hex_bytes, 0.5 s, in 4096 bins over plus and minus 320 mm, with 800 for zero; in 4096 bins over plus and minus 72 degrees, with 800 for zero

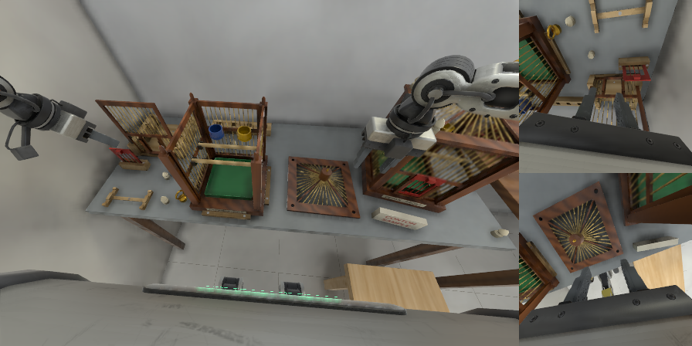R 283 347 269, 0 100 0, 96 0 -27, 54. L -422 340 350, 17 91 37, -91 1 41, 34. Base. Head 4 55. Camera 549, 0 82 58, 100 0 0

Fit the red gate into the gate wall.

80080080080080080082B8AE9AF9C571F75F658B1D800800800800800
